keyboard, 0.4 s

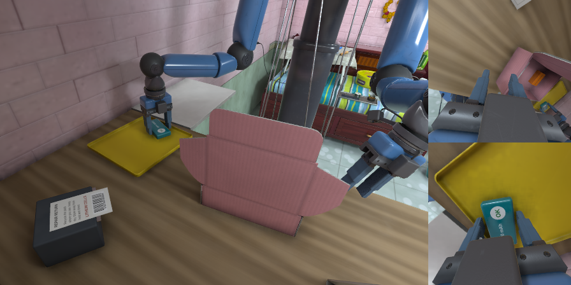R -176 474 742, 0 100 0, -80 0 -60, 64. L 324 370 373, -38 92 -1, -92 -38 -1, 40. Base. Camera 1300, 3 58 81, 100 -5 0

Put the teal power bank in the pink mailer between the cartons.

R> f3
